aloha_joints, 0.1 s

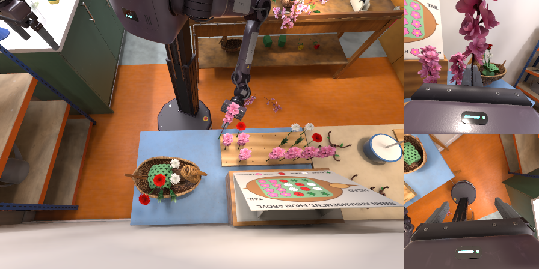R joints -18 146 48 112 -79 54 151, 401 -191 537, 0 -1 -100, 0 -100 1, 110. L joints -65 32 13 102 28 45 51, 295 437 195, 100 -8 5, -9 -99 9, 2. Torso joints 921. Base. Camera 659 493 960, -34 -16 -92, -39 92 -2
[-1.132, 0.564, 0.221, 1.783, 0.489, 0.787, 0.891, 0.02, -0.308, 2.557, 0.840, 1.950, -1.375, 0.937, 2.636, 1.00, 0.921, 0.000, 0.000, 0.000]

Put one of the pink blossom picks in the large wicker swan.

[-1.088, 0.600, 0.143, 1.875, 0.459, 0.653, 0.794, 0.00, -0.308, 2.557, 0.840, 1.950, -1.375, 0.937, 2.636, 1.00, 0.921, 0.000, 0.000, 0.000]
